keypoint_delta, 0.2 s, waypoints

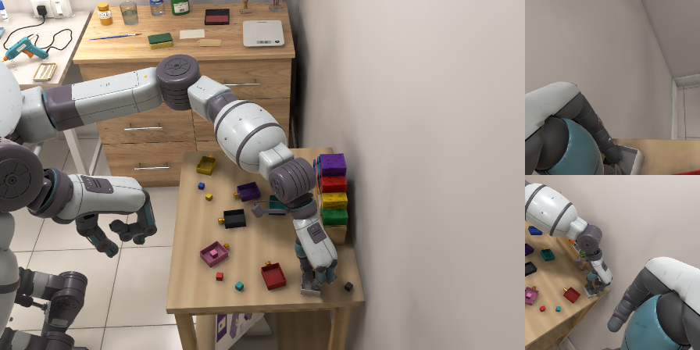R -223 625 506, 0 100 1, 89 0 46, 11, tips 21 35 153, 23 80 154, 9 54 92. L 113 1001 696, 0 100 0, -59 0 81, 0, tips 21 -45 153, 24 -73 155, 9 -54 92. Base. Camera 1834, 0 69 72, 100 1 0

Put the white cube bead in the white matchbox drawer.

R501500500495501498503501502t500500500i500500500m500500500 L500501501499500505501500495t500499500i499499500m500500498 B500500500
